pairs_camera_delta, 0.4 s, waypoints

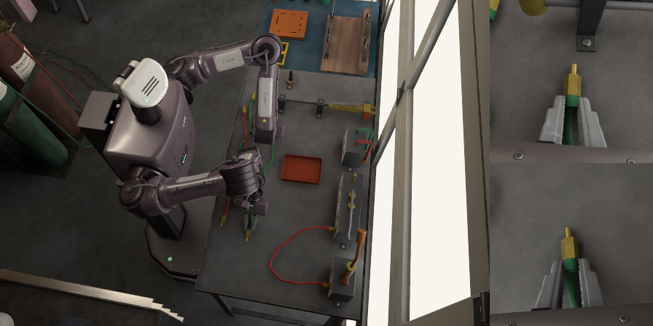R 16 233 1539, -9 89 46, -97 -18 16, 16. L 116 -148 1723, 20 -16 97, 97 19 -17, 14. Base. Camera 1493, -7 -45 -89

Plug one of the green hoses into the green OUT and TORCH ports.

R: position x=+0 y=-1 z=-3 grip=-16 | L: position x=+0 y=-1 z=-2 grip=-14 | base forward=+0 left=+0 turn_left=+0.0
